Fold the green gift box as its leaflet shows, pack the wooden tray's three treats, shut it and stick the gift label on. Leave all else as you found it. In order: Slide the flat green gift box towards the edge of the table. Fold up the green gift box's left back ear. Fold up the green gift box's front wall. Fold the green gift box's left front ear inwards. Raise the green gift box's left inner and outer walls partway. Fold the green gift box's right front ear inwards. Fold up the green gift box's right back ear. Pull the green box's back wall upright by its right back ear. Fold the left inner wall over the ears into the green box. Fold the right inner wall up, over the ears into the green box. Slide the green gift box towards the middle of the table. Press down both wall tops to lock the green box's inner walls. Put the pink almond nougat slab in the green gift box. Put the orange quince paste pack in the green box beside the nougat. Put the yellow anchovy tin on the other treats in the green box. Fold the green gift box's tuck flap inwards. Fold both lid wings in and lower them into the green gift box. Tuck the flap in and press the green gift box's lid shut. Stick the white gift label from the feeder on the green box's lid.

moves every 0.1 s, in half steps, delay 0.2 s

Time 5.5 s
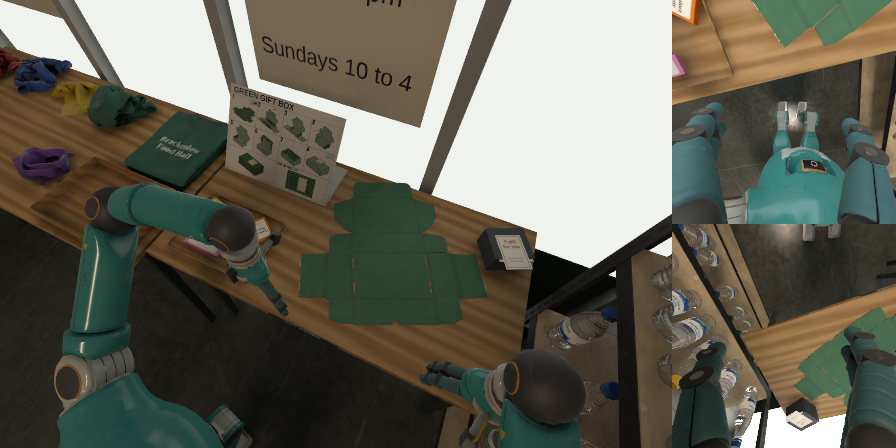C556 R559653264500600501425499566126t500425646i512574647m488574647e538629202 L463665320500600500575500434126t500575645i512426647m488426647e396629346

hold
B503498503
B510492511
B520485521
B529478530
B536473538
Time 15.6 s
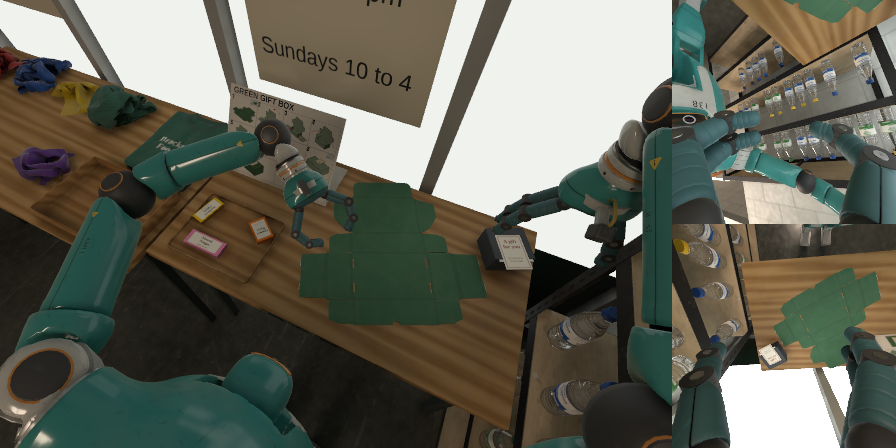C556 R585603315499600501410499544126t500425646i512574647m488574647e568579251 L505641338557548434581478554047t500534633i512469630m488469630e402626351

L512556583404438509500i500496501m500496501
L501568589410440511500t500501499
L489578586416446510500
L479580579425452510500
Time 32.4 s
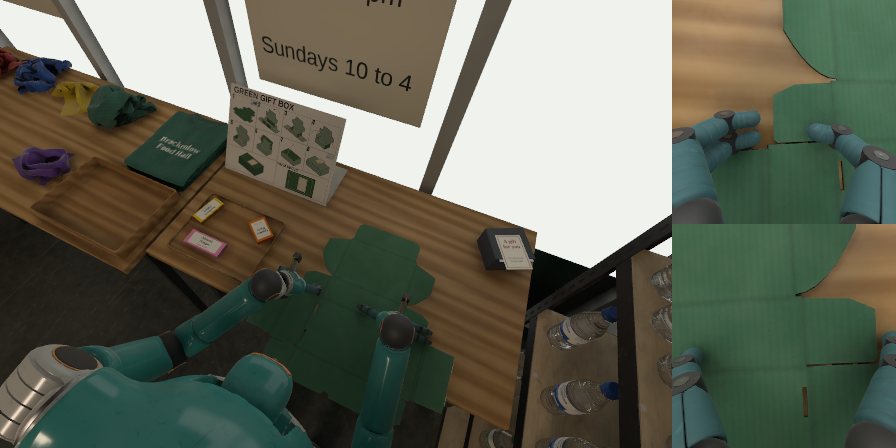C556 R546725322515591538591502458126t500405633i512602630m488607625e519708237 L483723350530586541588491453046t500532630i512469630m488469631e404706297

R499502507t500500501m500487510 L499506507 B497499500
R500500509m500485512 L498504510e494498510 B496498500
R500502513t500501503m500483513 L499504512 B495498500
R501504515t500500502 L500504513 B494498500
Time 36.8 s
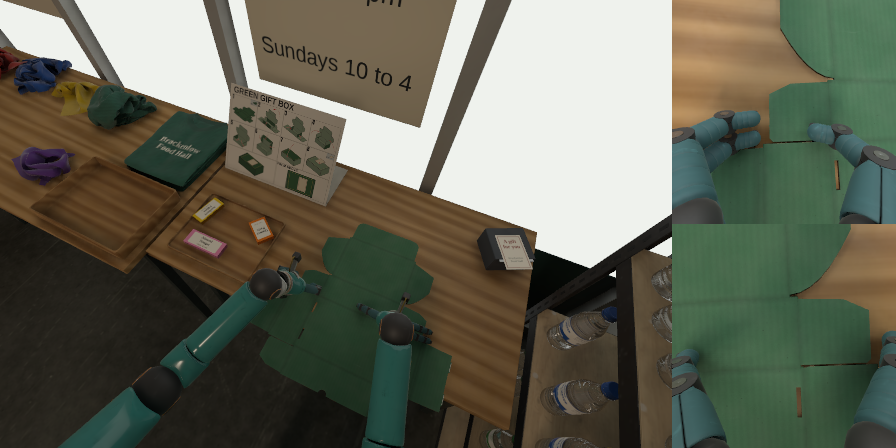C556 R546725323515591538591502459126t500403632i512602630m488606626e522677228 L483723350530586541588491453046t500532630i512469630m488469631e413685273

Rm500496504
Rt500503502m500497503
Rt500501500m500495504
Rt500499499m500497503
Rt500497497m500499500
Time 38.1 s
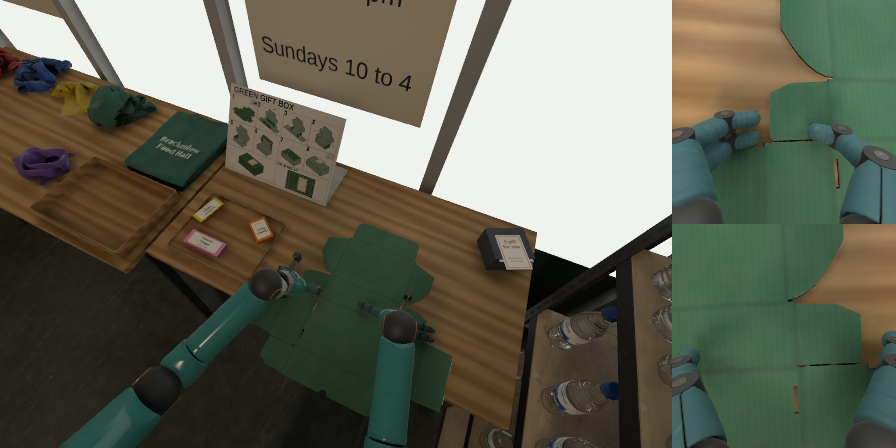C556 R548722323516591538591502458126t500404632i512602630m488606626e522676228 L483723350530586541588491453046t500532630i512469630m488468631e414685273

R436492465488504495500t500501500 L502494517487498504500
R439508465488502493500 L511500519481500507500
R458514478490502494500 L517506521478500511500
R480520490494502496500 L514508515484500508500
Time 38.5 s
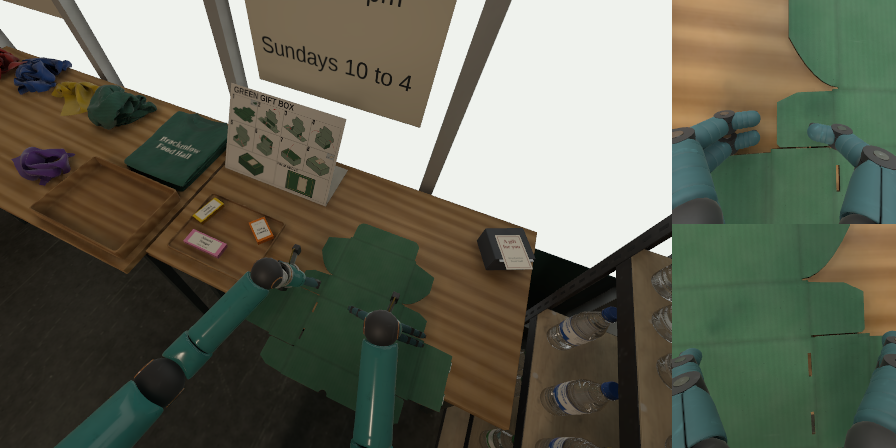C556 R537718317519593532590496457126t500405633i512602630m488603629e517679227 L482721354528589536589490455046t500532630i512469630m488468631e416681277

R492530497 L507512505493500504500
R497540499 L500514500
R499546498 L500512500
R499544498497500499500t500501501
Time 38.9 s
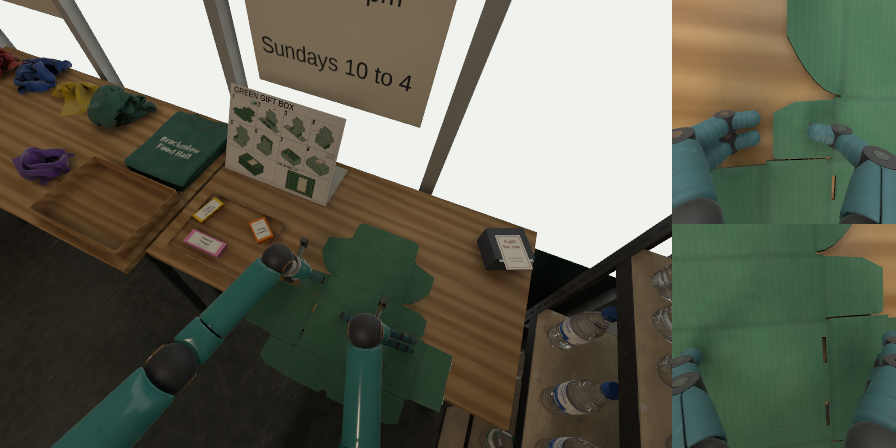C556 R533723315522593528590492456126t500405633i512602630m488602630e514681226 L485723356523594527589490456046t500532630i512469630m488468631e425670281

R498540496t500504504
Rt500510508 L499508503
Rt500515512m500500499
Rt500519514m500503497
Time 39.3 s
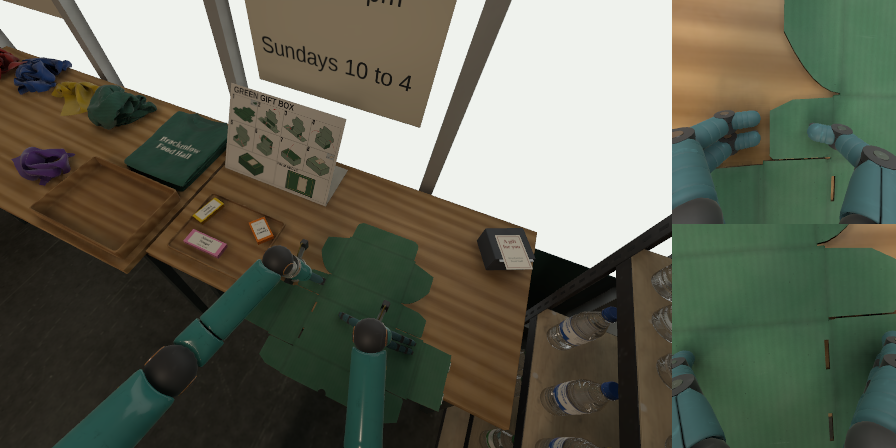C556 R534725316518593531590498456126t500400629i512602630m488603629e514682225 L485724356523593527589491456046t500532630i512469630m488469630e425670281

R497532495t500520514m500504496 L507502501m500499502
R500538496t500522513 L517500498
R502540495t500518511m500502498 L523500498m500499503
Rt500515508m500499501 L521500498
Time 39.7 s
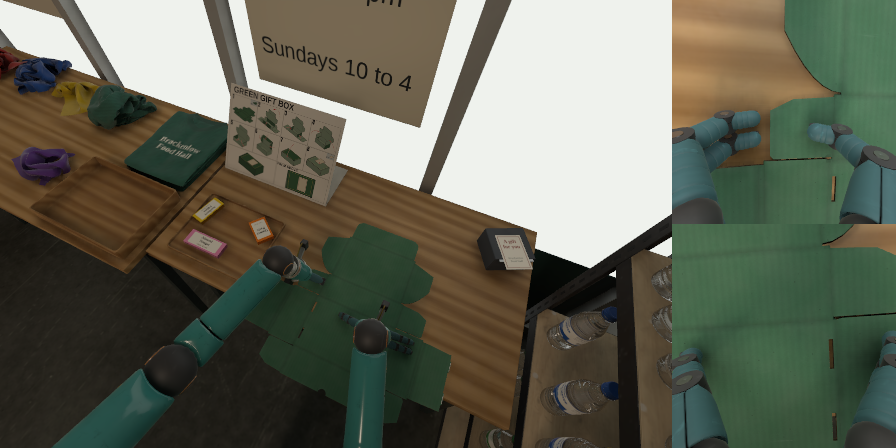C556 R533725316516593533590500457126t500405634i512602630m488605627e514683224 L485724355523593527589491456046t500532630i512469630m488469629e425670281

Rt500512506m500497503 L517490498499500498500
Rt500509505 L513474498497502495500
Rt500511505m500498502 L515458499496502493500
Rt500512507 L518452500498502492500m500505499
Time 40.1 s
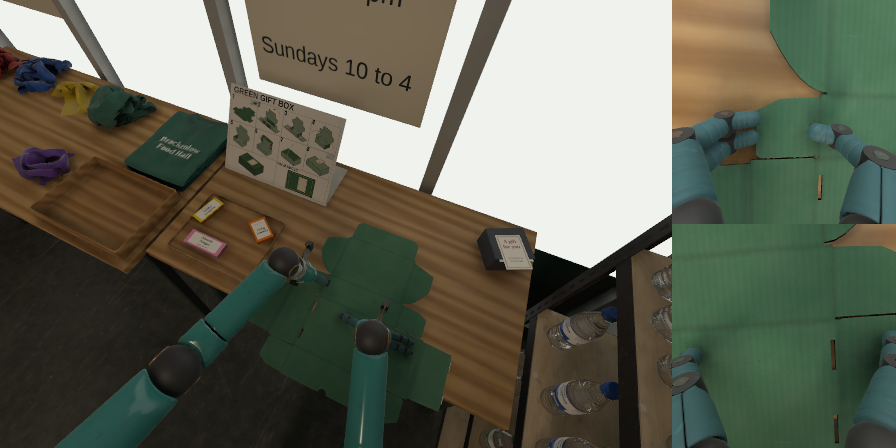C556 R533725316515593533590501457126t500404632i512602630m488606625e514683224 L488723354523594526589490456047t500532630i512469630m488465632e428669281

Rt500514509m500499501 L523454498499502494500
Rt500517512m500499500 L526460494499502494500m500509498
Rt500518513 L514474497496502493500m500510497
L492502506496502493500m500512497
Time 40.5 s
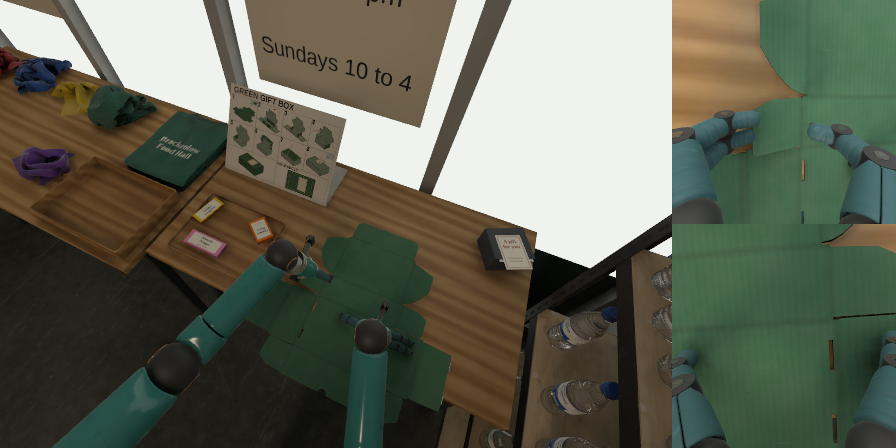C556 R533725316516593533590500457126t500403630i512602630m488606626e514683224 L491714353527593525588486455049t500532630i512469630m488462633e427668282

Rt500502502m500495505 L478522515495502494500m500511497
Rt500503502m500493507 L476526523494502496500m500501499
Rt500505503m500492508 L483528524493502499500m500497500
Rt500510506m500489510 L487532524493500499500m500496501
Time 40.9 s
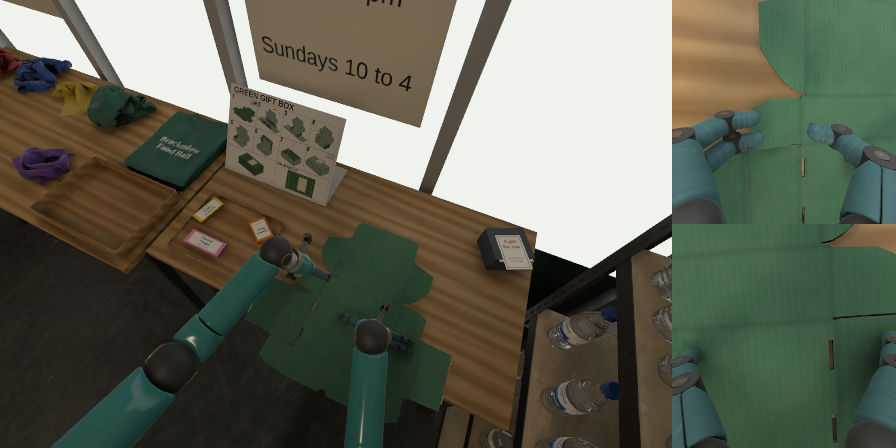C556 R533725316516593533590500457126t500402631i512602630m488605627e514683224 L489715354532592521587481454043t500532630i512469630m488473630e426668282

Rt500514509m500487510 L489528519496500500500
Rt500518512m500493506
L500504504498500501500
hold
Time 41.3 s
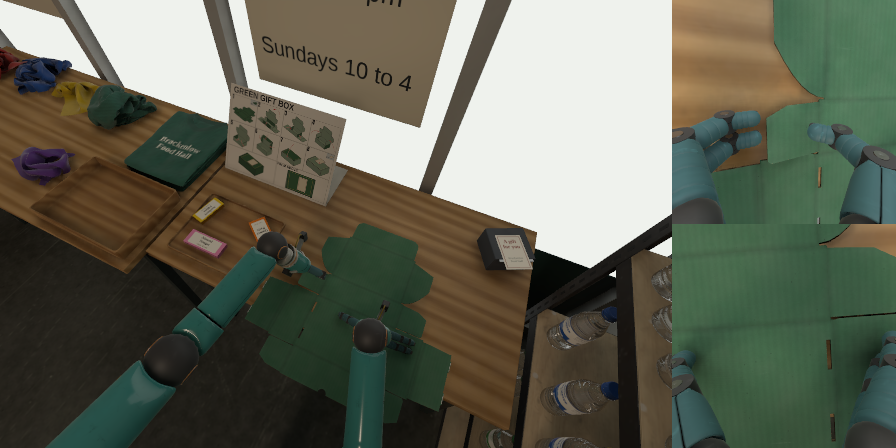C556 R534725316518593531590498456126t500401629i512602630m488601630e514682225 L486720357532593517586479454045t500532630i512469630m488470631e427663284

hold
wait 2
L500504504
L502506508
hold
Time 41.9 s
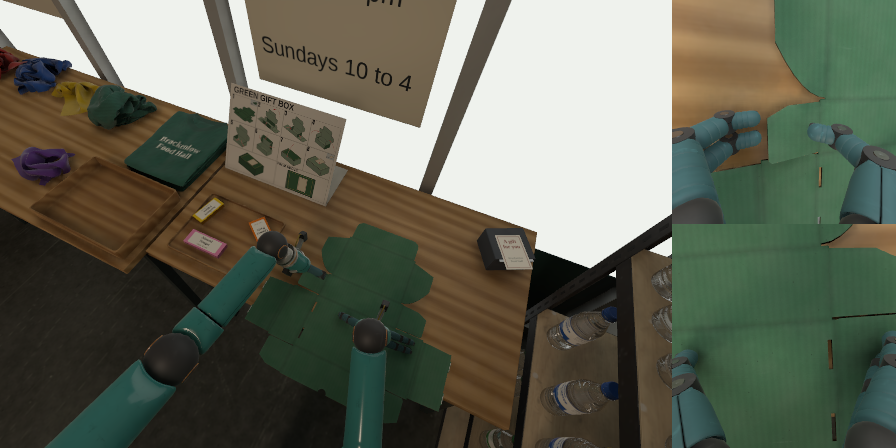C556 R533725316517593532590499457126t500402630i512602630m488602630e514682225 L486720357532593517586479454045t500532630i512469630m488469631e428662285

hold
hold
L514510497
L529514490
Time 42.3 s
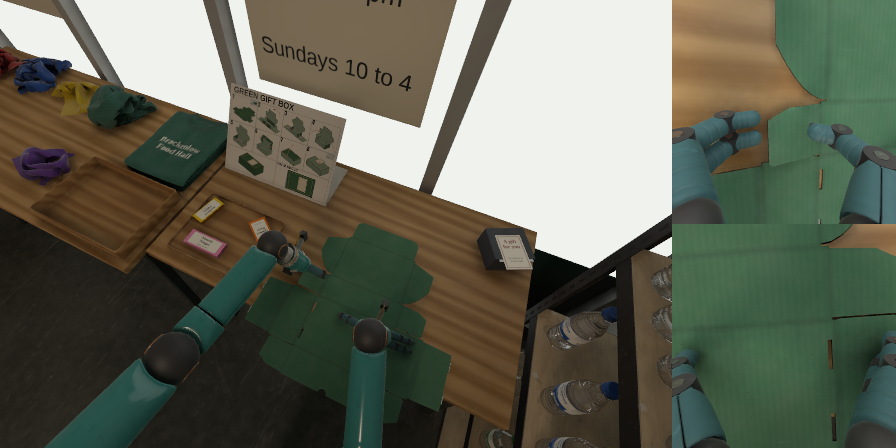C556 R533725316517593532590499457126t500402630i512602630m488602630e514682225 L486720358532593517586479454045t500532630i512469630m488469631e428661285

L537502484499502498500
L537482480499502494500
L542466477498504483500
Rt500503503m500505495 L546460475497508475500m500512499
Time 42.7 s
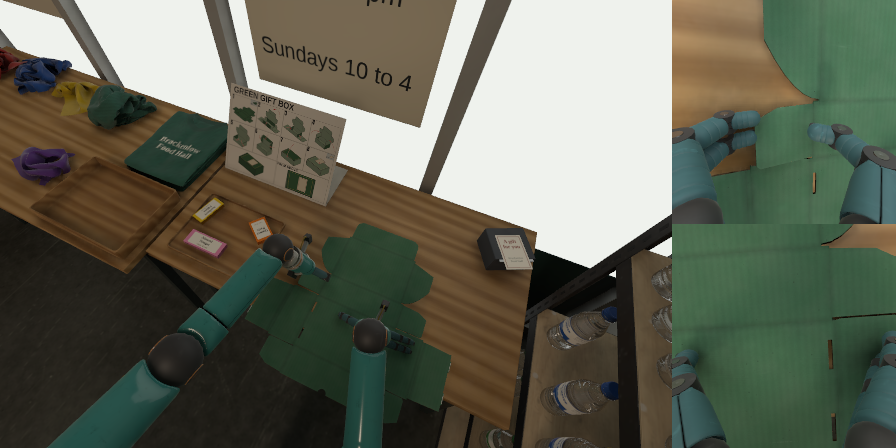C556 R533725316517593532590499457126t500403631i512602630m488602630e514682225 L490721356532593517586479454049t500532630i512468631m488463631e430661284

Rt500505505m500506494 L552464475497510470500m500519498
Rt500507506 L560476468498512468500m500523497
Rt500511509 L559490462497510470500m500523496
Rt500515511 L554508456497508475500i500495504m500522496
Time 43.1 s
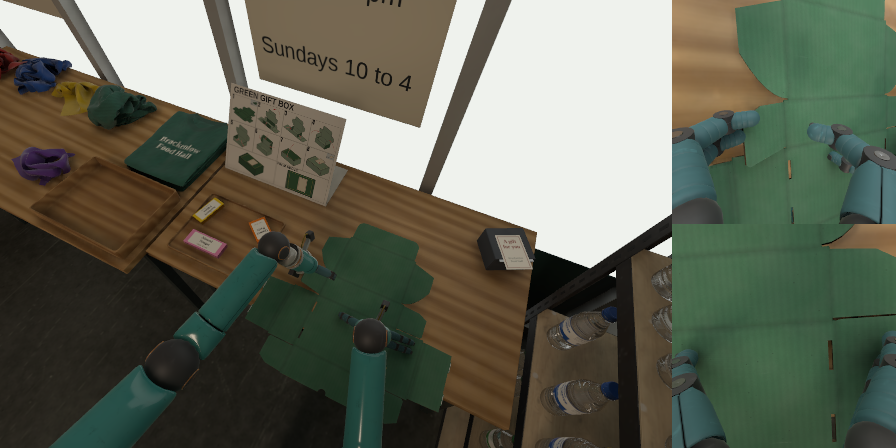C556 R534725316517593532590499457126t500402630i512602630m488604628e514682224 L496711352545588516580467450052t500532630i512470629m488456632e428666282

Rt500519512 L550534460499504485500i500490506m500519496
L549550467500502491500i500485506m500518496
L546552480505498493500m500507498
L539542488506498495500i500499500m500500501
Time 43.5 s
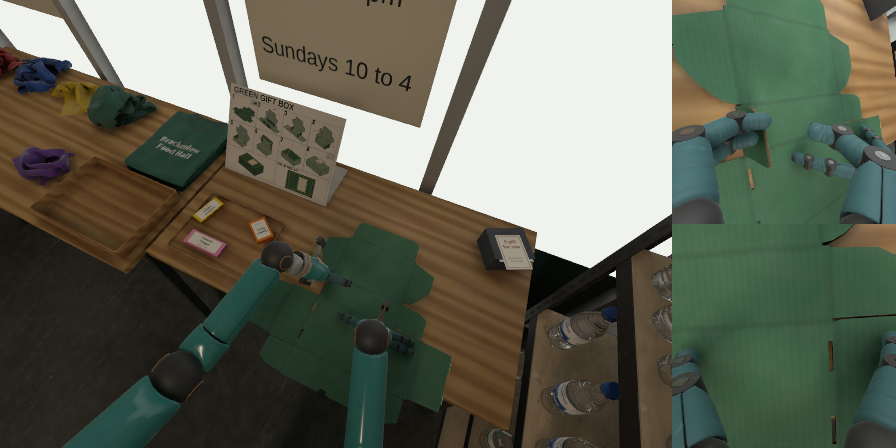C556 R533725316516593533590500457126t500403632i512602630m488606626e514683224 L508709344559579514571457444041t500532629i512476629m488473629e429673278

L521532492503500496500i500502499m500495502
Rt500501501m500497503 L506514499m500494503
Rt500502501m500498501 L501506502m500493503
Rt500504502m500500499 Li500501499m500492502
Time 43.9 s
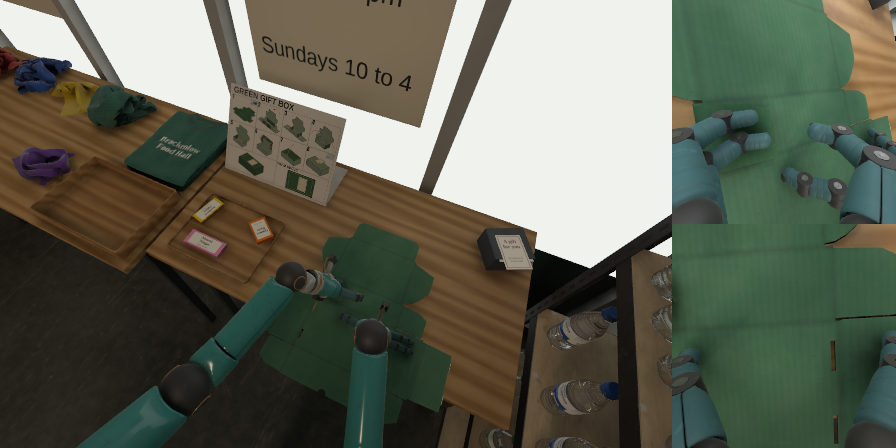C556 R533725316515593533590501457126t500404633i512602630m488607625e514683224 L516717340562577517569456443042t500532630i512467632m488479628e432676273

Rt500509506m500502498 Lm500493502
Rt500514510m500504496 Lm500493501
Rt500518513
Rt500519514m500501499 Lm500496500
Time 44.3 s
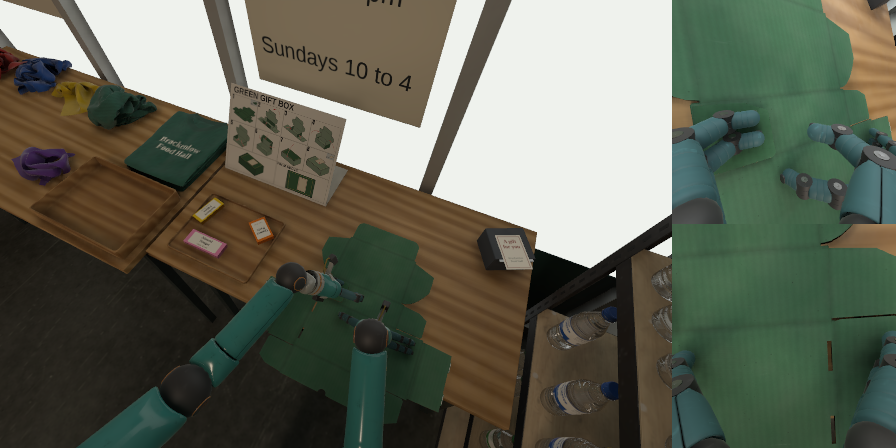C556 R534726316517593532590498456126t500400629i512602630m488604627e514683224 L516718340562576517569456443045t500532630i512469631m488472630e432676273

Rt500519513
Rt500521514m500497503
Rt500522513m500496504
Rm500496504
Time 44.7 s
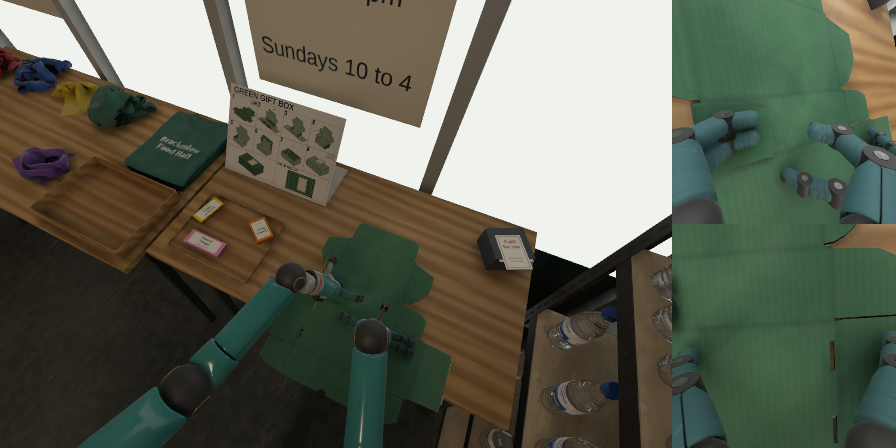C556 R533725316515593533590500457126t500404633i512602630m488607625e514683224 L516717340562576517569456443047t500532630i512469630m488468631e432676273

Rt500519510m500496503
Rt500516509m500499501 Lm500500501
Rt500514507 L502506504
Rt500513507m500497502 L502508504
Rt500513507m500499501 Lm500500501
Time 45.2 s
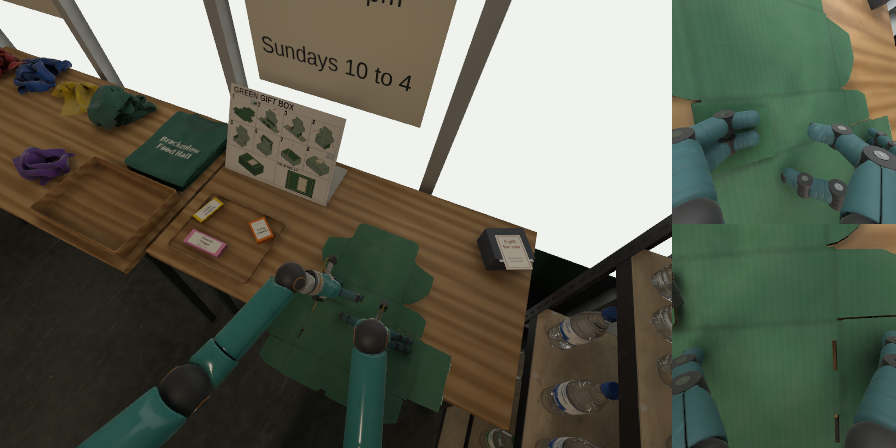C556 R532725316515593533591501458126t500406634i512602630m488605627e514683224 L515718340562576517569456443047t500532630i512469630m488467631e432676273

Rm500499500 Lm500500501
Lm500500501
hold
L493490504502498504500m500500501e488504503
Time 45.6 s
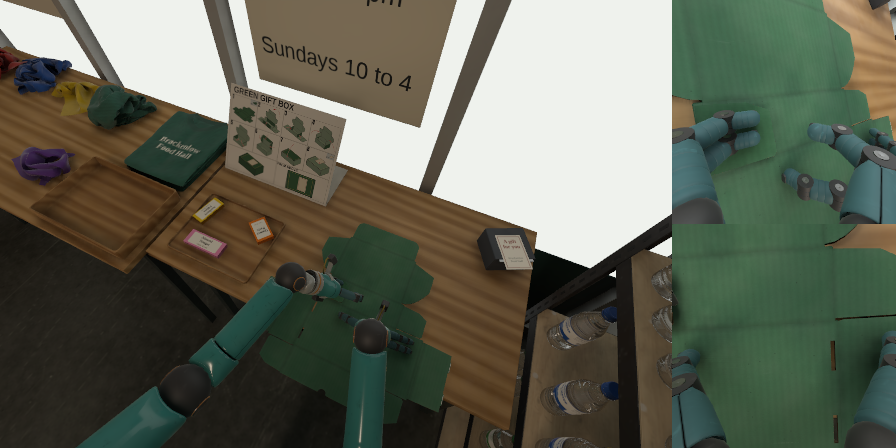C556 R533725316516593533590500457126t500404631i512602630m488604627e514683224 L515718340562577517569456443046t500532630i512469630m488468630e432676273

L475462508505496511500
L452442512513500518500
L435444512522506523500
L428460504528512524500m500501499
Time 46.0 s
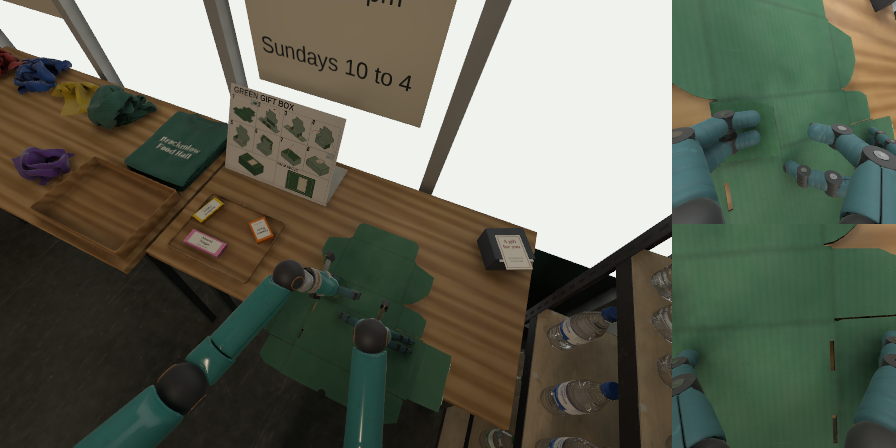C556 R533725316516593532590499457126t500403631i512602630m488603628e514683224 L511712341558579521573462442046t500532630i512469630m488468631e429677274

L437478489527518523500
L446494475524522522500
L449504465521526521500
L451508459519530522500
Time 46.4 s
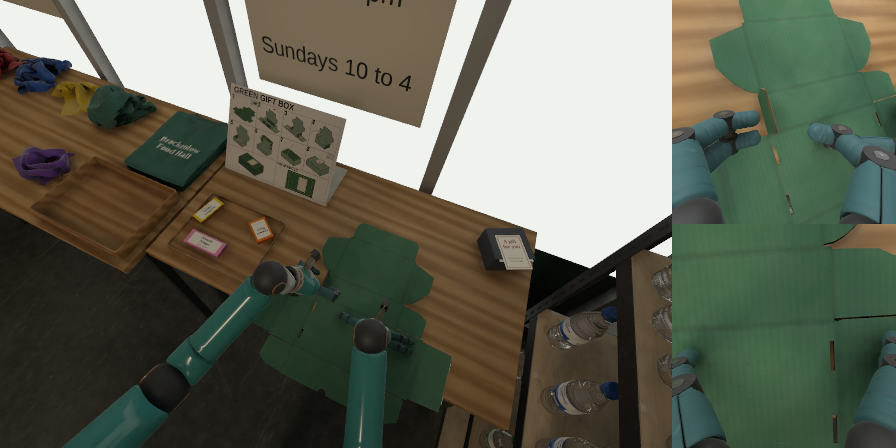C556 R533725316516593532590499457126t500403631i512602630m488603628e514682224 L497704340547583532570487430046t500532630i512469630m488469631e419681275

L452510457519532520500
L453510454520532519500e436518491
L457510454520530519500
L459508453519530520500
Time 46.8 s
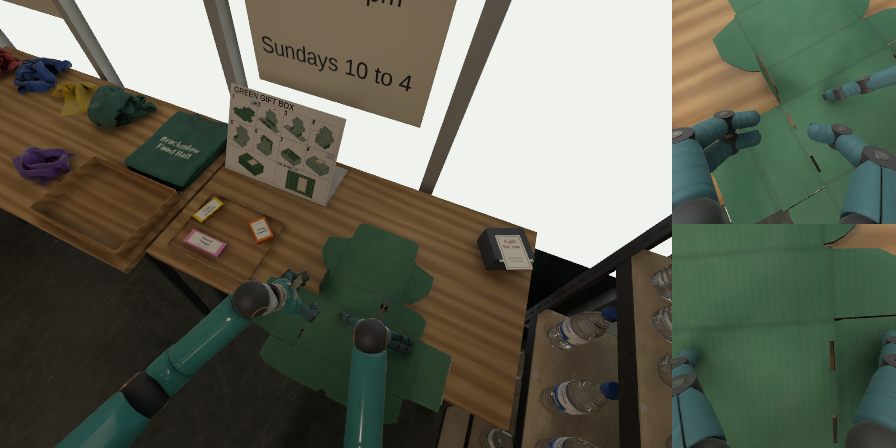C556 R533725316516593532590499457126t500403631i512602630m488603628e514682224 L486705331542584536553509416046t500532630i512469630m488469630e407687272

L462510454517532521500
L464510453517532521500
L467510451516532519500
L469512451516532519500
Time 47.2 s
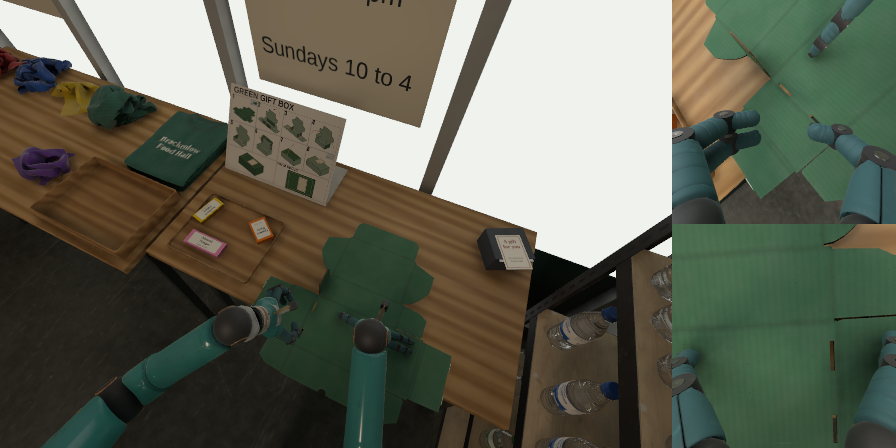C556 R533725316516593532590499457126t500403631i512602630m488603628e514682224 L476706320538584539530529409046t500532630i512469630m488469630e394690270

L472512451517532521500
L477514453519532520500
L484516454518532518500
L496522451514530515500
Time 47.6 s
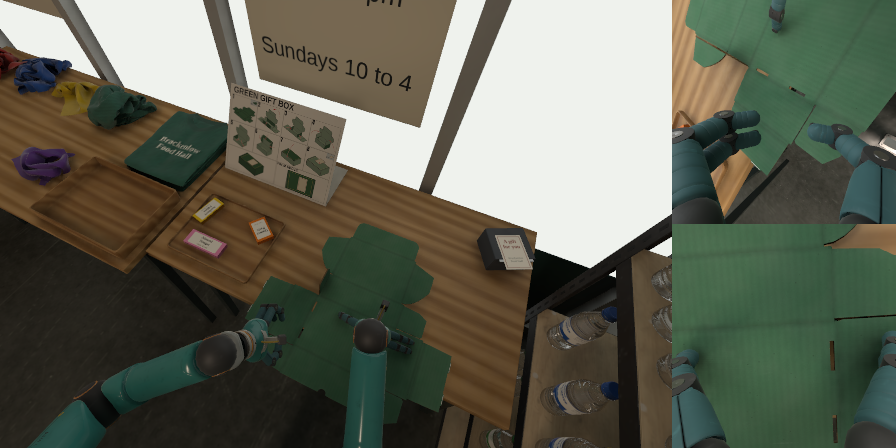C556 R533725316516593532590499457126t500403631i512602630m488603628e514682224 L470708308536583542502544410046t500532630i512469630m488469630e384691268

L512528443513526514500
L527536433513526514500e510510493
L542542426513526514500e525514492
L538534441512520510500
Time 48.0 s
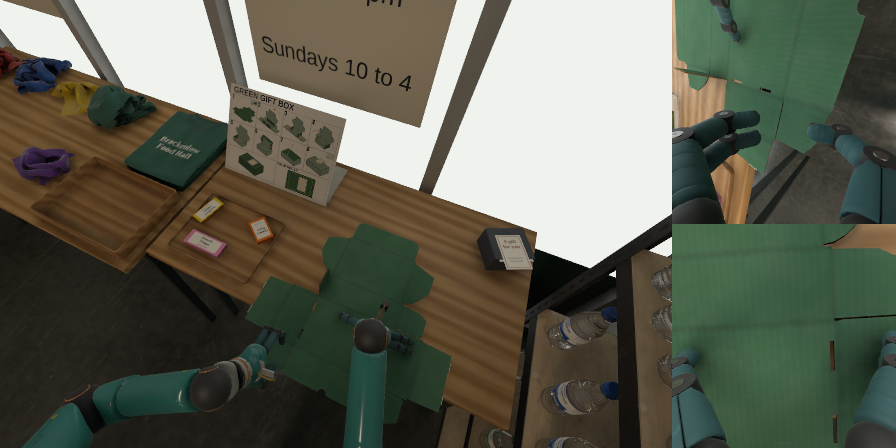C556 R533725316516593532590499457126t500403631i512602630m488603628e514682224 L470712296536582545478554419046t500532630i512469630m488469630e379691266

L520518472
hold
hold
hold
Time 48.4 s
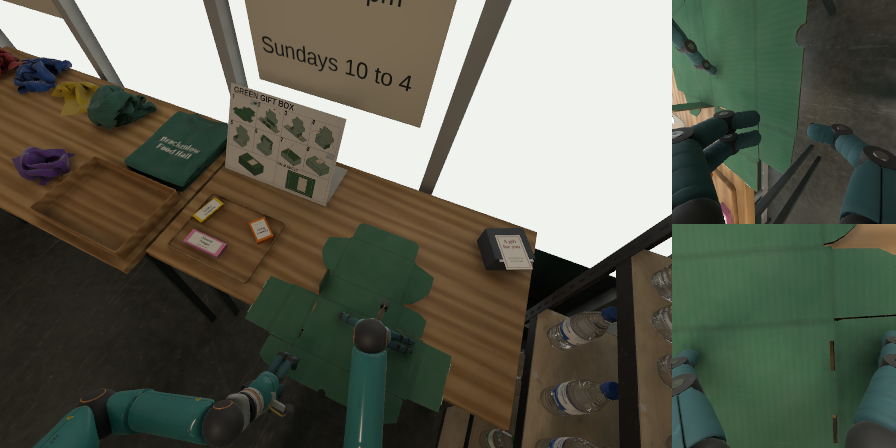C556 R533725316516593532590499457126t500403631i512602630m488603628e514682224 L476718286536581547466558426046t500532630i512469630m488469630e383694264

L502502504
hold
L502500504
hold
L502500504
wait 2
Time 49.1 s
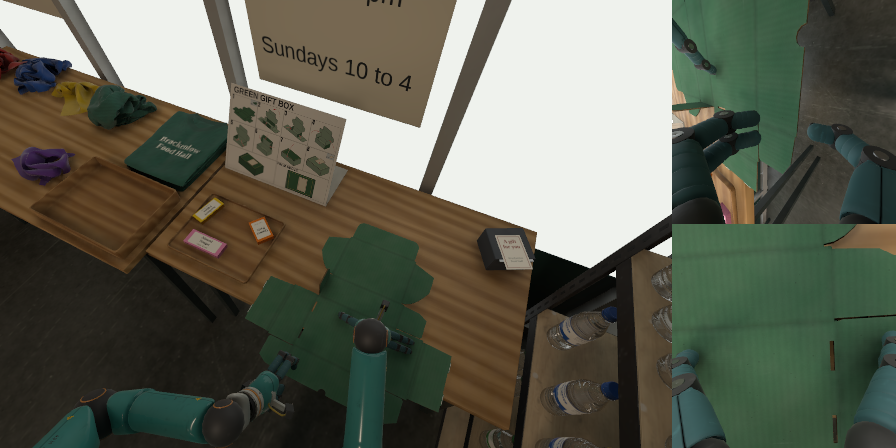C556 R533725316516593532590499457126t500403631i512602630m488603628e514682224 L476718286536581546466558426046t500532630i512469630m488469630e383694264

L521534506
L542562508502500499500
L548550521
L546518531498500501500
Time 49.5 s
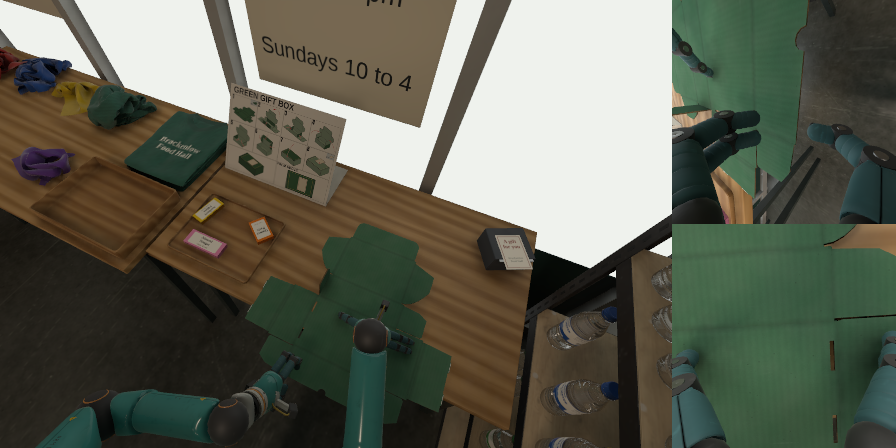C556 R533725316516593532590499457126t500403631i512602630m488603628e514682224 L479722286536581546466558426046t500532630i512469630m488469630e384694264

L533488526495500503500
L520470513491500504500
L511456513488500503500
L511448517487500504500e528474535
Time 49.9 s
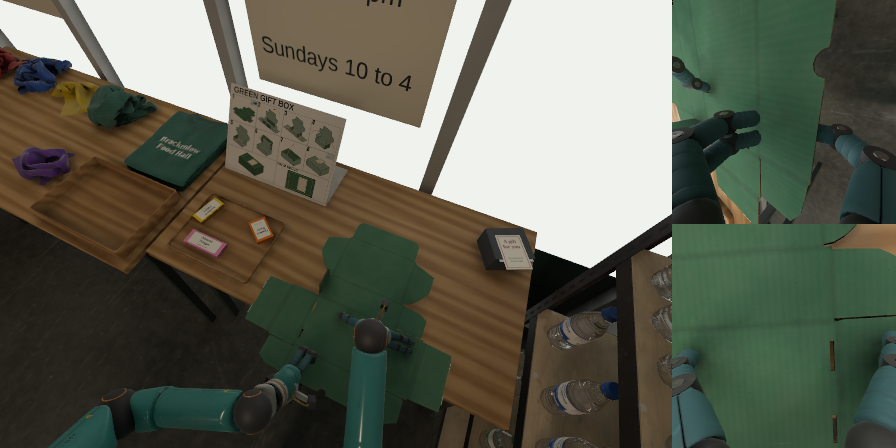C556 R533725316516593532590499457126t500403631i512602630m488603628e514682224 L487724291535582545466556425046t500533630i512469630m488469630e393695264

L515446526486502503500
L519450535488502499500t500496498
L523454542495502494500t500495498
L525462546500504491500t500494498
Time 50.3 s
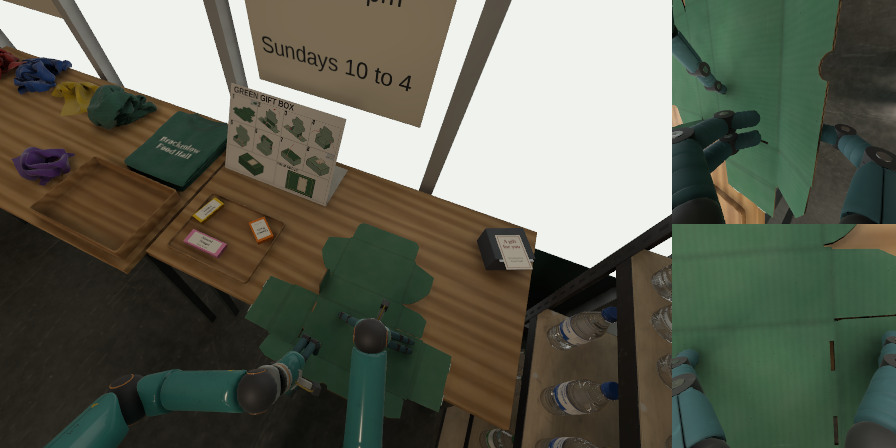C556 R533725316516593532590499457126t500403631i512602630m488603628e514683225 L489714294534587537464548420049t500536631i512469630m488469630e398690271

L523474551504506489500t500494498
L519484557505506488500t500494498
L515496562499506489500t500493498
L512508565493506490500
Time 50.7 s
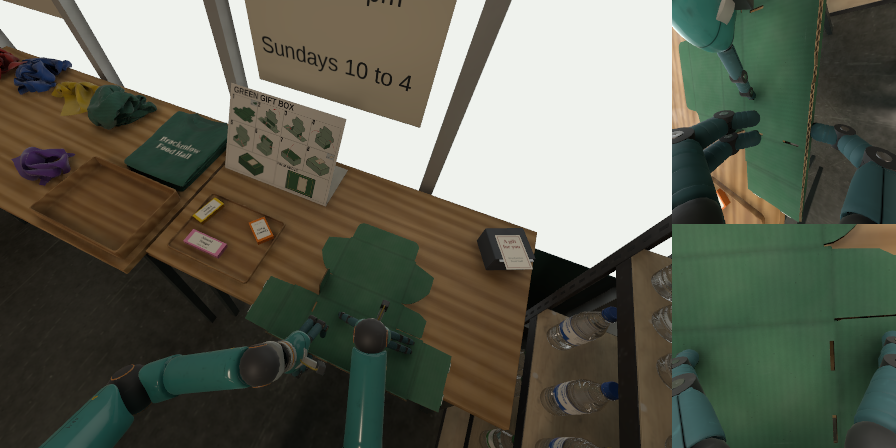C556 R533725316516593532590499457126t500403631i512602630m488603628e514683225 L494707303540584536464551422048t500535630i512469630m488469630e401686275

L511520564487504495500
L512530561487502500500
L516542550487502502500
L513544540490500503500
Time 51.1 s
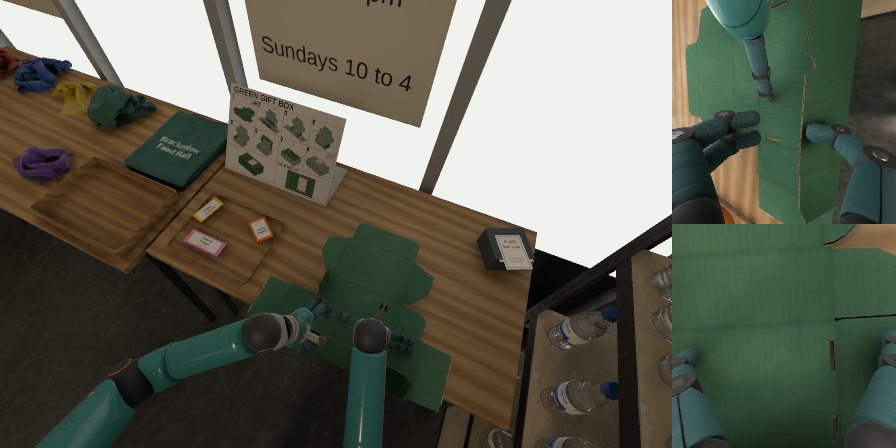C556 R533725316516593532590499457126t500403631i512602630m488603628e514683225 L497708314546584529464547420044t500531629i512469630m488469630e401683277

L506534530
Lt500497503
L501520520
Lt500498505
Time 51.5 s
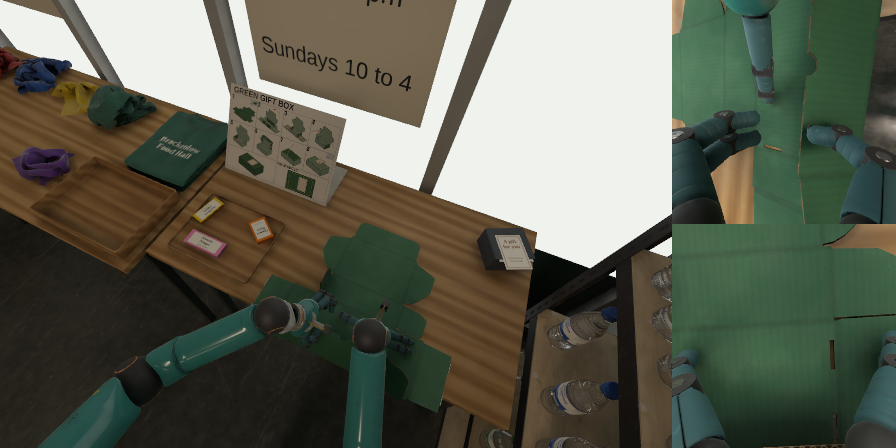C556 R533725316517593533590499455126t500403631i512602630m488603628e514682225 L499713319545586523462541417044t500531625i512469630m488469630e405681278

Lt500498506
Lt500498507
hold
Lt500499507
L503520519t500499507
Lt500499508
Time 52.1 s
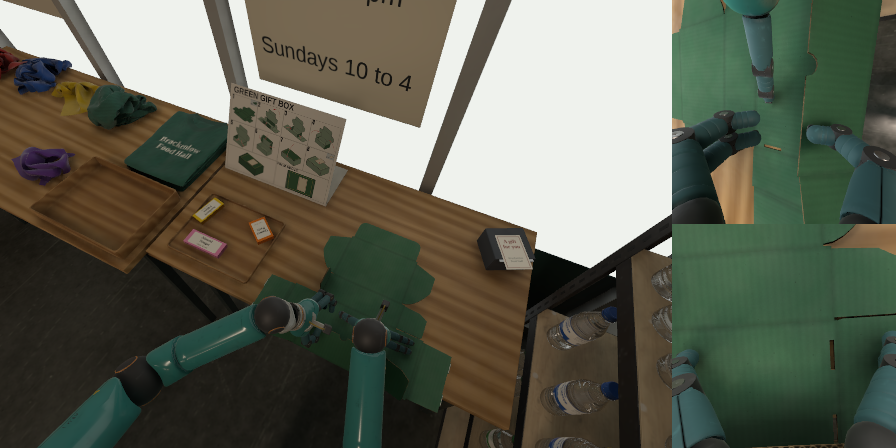C556 R533725316517593533589499455126t500403631i512602630m488603628e514682225 L498713319545587523462541417044t500531626i512469630m488469630e405681278

Lt500499508
hold
hold
Lt500500507
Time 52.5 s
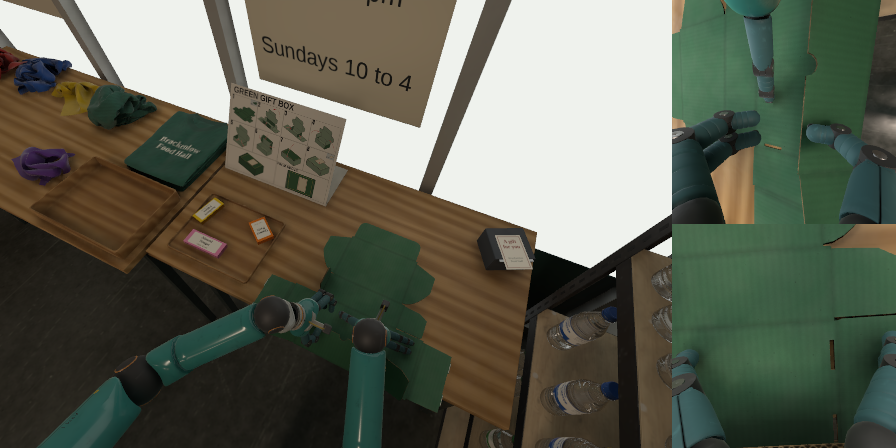C556 R533725316517593533589499455126t500403631i512602630m488603628e514682225 L498713319545587522462541417044t500531628i512469630m488469630e405681279

hold
Lt500500507
Lt500500507
Lt500501507
hold
Lt500501507
hold
Lt500501507
hold
Lt500501507
L504528518
hold
Lt500501507
hold
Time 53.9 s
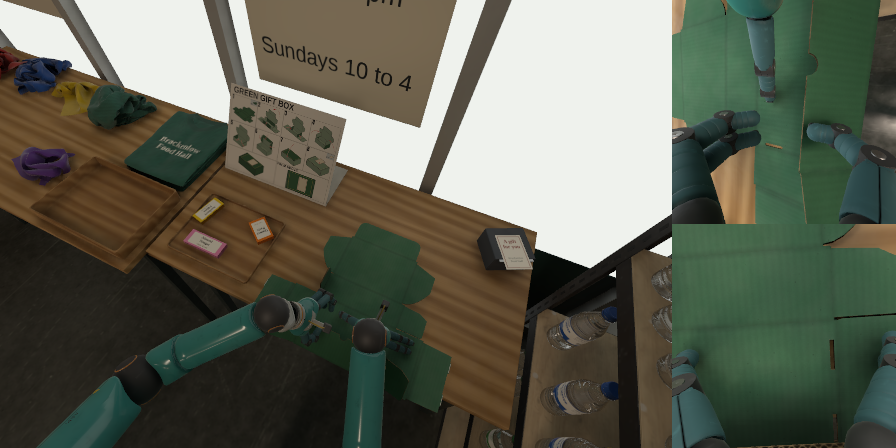C556 R533725316517593533589499455126t500403631i512602630m488603628e514682225 L498712319545587522462541417046t500532630i512469630m488469630e405681279

hold
hold
Lt500501506
hold
hold
hold
hold
hold
Lt500501506
hold
hold
hold
hold
hold
Lt500501505
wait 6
Lt500500506
hold
hold
hold
hold
hold
L488502495512500497500
L473476471516498492500
L455464453512498488500t500501503
L442456446503496483500
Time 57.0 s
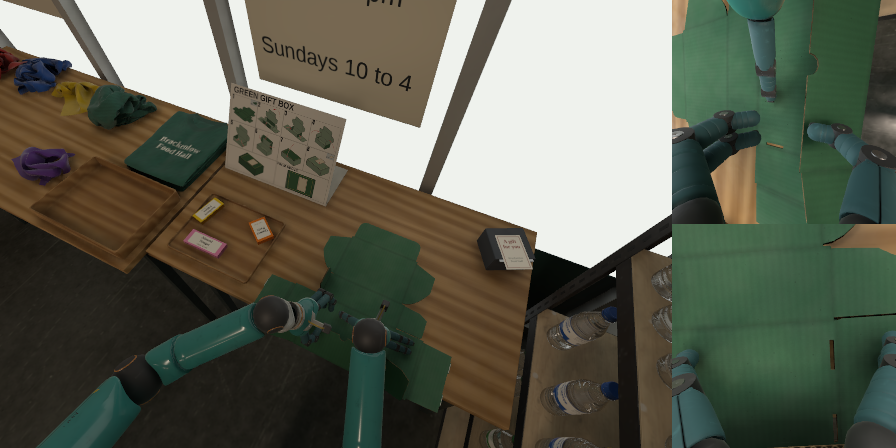C556 R533725316517593532589499455126t500403631i512602630m488603628e514682225 L498711318545586525462543418045t500531632i512469630m488469630e404681279

L437458448490496480500t500500498
L434464452480494481500t500500497e425512474
L432484457473488482500t500500495
R500538491 L430506461469482482500
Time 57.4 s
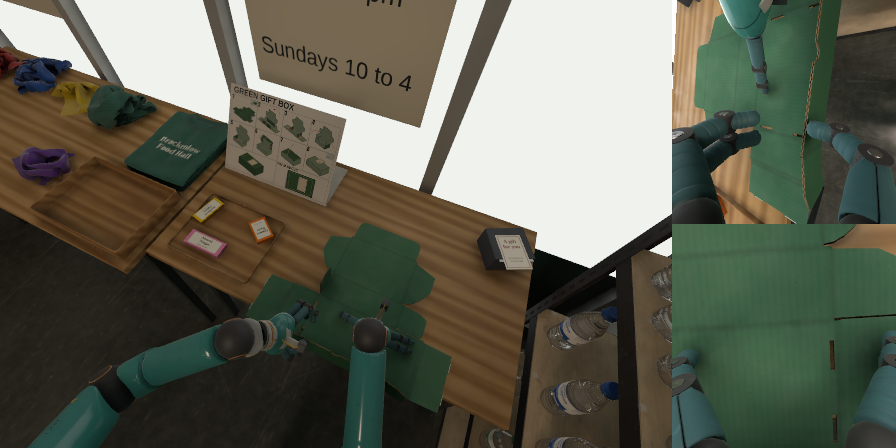C556 R533725316517593532590499456126t500403631i512602630m488603628e514683225 L486701307554579528470549418046t500532634i512469630m488469630e389686274

L434520465466478481500
L444522472465478479500
L455522477464482477500
L465522479465484475500
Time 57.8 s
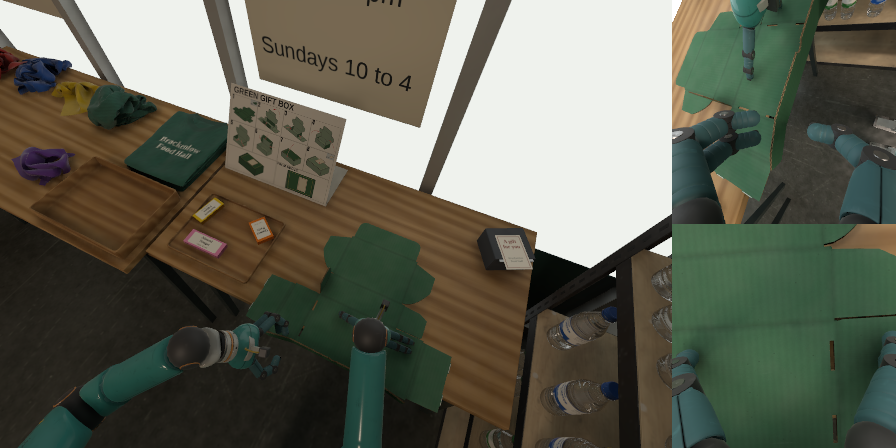C556 R533725316517593532590499456126t500403631i512602630m488603628e514682225 L472699298562576519487533407046t500532630i512469630m488469630e374691264

L474522484465484475500
L481520489468484476500
L489514496480490486500
L498508501493496495500
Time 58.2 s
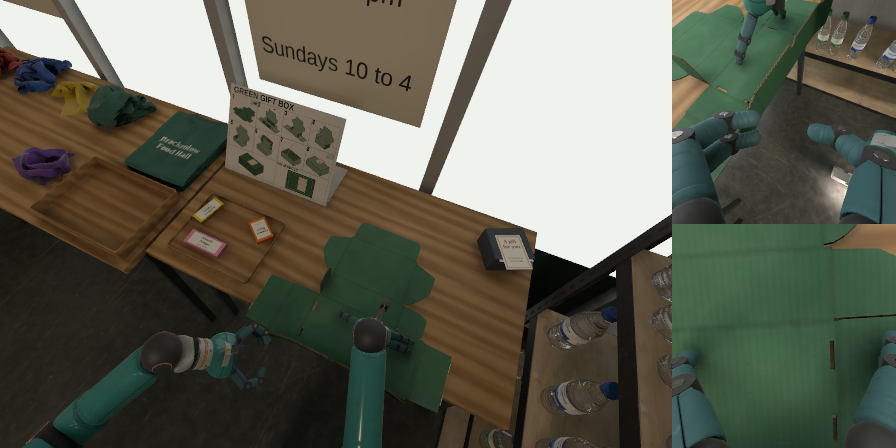C556 R533725316517593532590499456126t500403631i512602630m488603628e514682225 L464703293574567509504509400046t500532630i512469630m488469630e365697250

hold
hold
hold
hold
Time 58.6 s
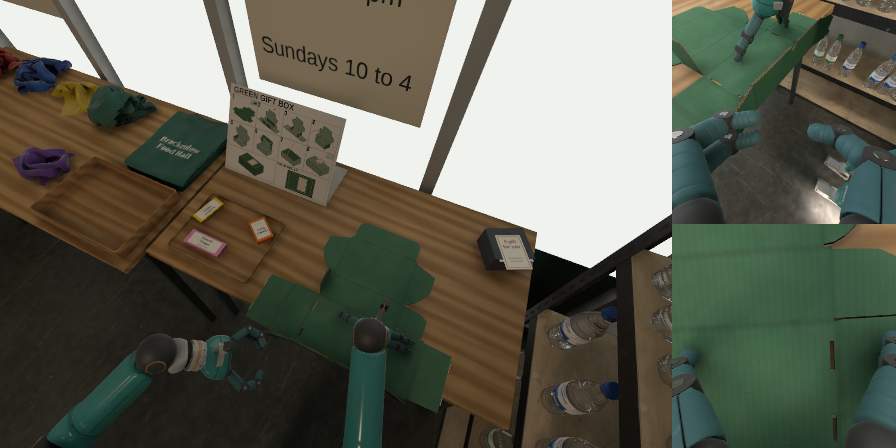C556 R533725316517593532590499456126t500403631i512602630m488603628e514682225 L463704292578562507509500400046t500532630i512469630m488469630e364699245

hold
L501504502
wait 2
L499504503
hold
L497522508498502501500
L491554518498504501500
L495574527
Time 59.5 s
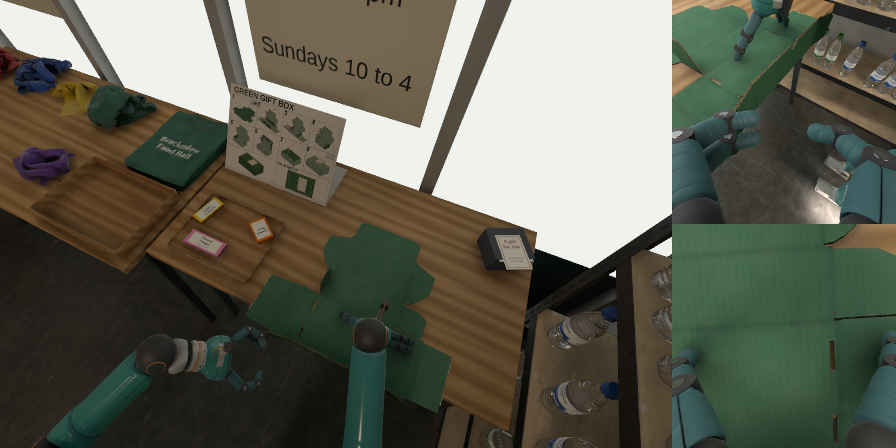C556 R533725316517593532590499456126t500403631i512602630m488603628e514682225 L463704292578562507509500400046t500532630i512469630m488469630e364699245

L509576531500502500500
L517554539
L514522551
L518500556
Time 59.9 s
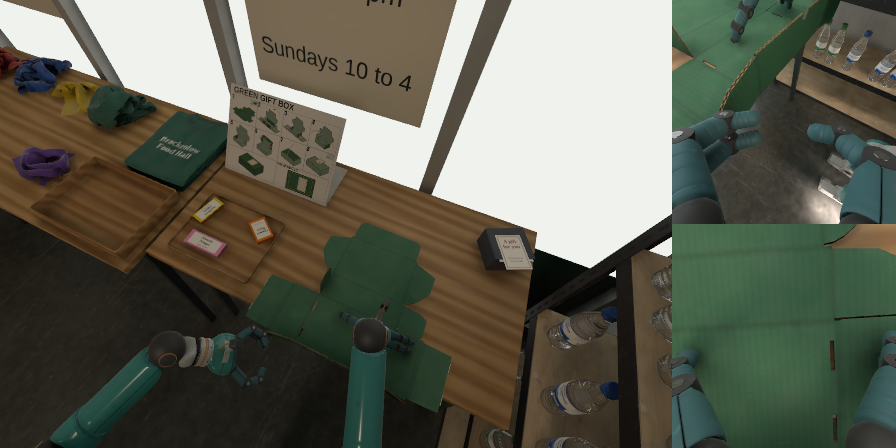C556 R533725316517593532590499456126t500403631i512602630m488603628e514682225 L462717296578562505507499400046t500532630i512469630m488469630e365700243

L527494556
L540496545
L550496534
L554496518i500499501
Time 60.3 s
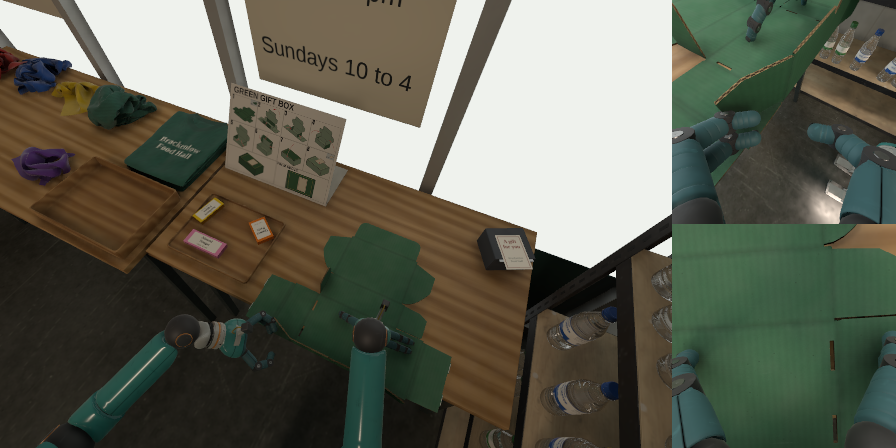C556 R533725316517593532590499456126t500403631i512602630m488603628e514682225 L467719307578562505507499400046t500532630i512469630m488469630e371699251

L557494503
L559496489
L557500479
L551502473
